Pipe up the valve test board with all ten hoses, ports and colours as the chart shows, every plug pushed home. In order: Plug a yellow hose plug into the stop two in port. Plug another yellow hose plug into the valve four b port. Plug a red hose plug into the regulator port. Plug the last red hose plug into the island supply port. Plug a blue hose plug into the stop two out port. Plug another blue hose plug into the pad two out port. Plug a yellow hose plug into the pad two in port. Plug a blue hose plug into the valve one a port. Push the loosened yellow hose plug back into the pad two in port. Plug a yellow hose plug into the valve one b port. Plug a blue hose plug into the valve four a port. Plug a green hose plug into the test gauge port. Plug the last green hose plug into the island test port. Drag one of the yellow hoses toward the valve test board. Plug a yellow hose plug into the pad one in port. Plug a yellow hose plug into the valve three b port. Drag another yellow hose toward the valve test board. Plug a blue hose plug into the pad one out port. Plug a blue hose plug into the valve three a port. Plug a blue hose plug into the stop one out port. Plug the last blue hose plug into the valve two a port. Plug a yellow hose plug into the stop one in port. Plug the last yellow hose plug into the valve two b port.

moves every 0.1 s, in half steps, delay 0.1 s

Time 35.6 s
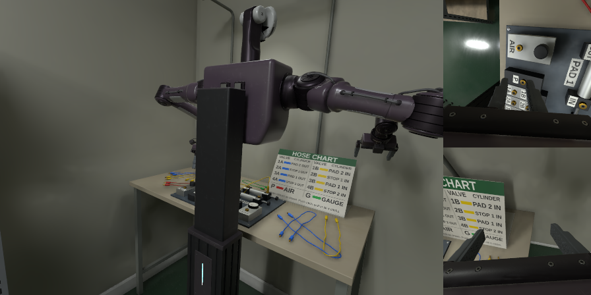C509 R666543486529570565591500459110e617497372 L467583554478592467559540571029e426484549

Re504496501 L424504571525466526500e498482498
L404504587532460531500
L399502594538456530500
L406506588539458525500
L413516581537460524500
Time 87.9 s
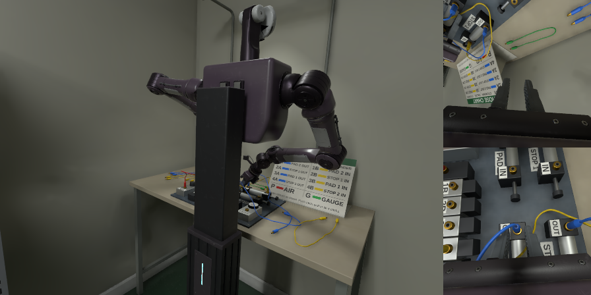C509 R531605545455581537564500577024e608539459 L520554590570571507491499600023e420470538

R519442482500500500506
R523426480502498498500
R530426474506492491500
R554446462512480479500
R575470446517470468500
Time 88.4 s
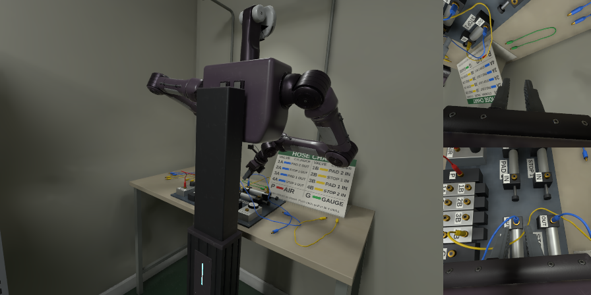C509 R538588539457582539560494580025e616535455 L520554590570571507491499600023e420470538

R592486434519462460500
R600496427520456456500e565446441
R604500426518454454500
R604500426514454455500
R602498426512454455500
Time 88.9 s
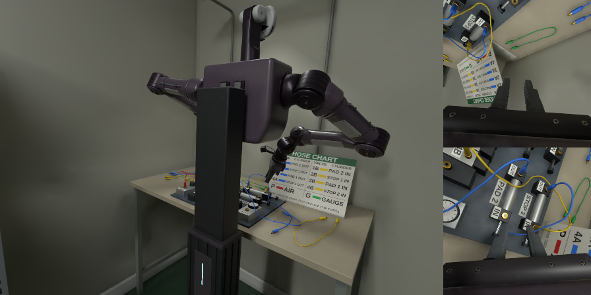C509 R562585523474588541522465591030e633522440 L520554590570571507491499600023e420470538

R603498428512454453500
R602498426508454454500
R604498426505454452500
R605498428502452453500
R602500426500452453500
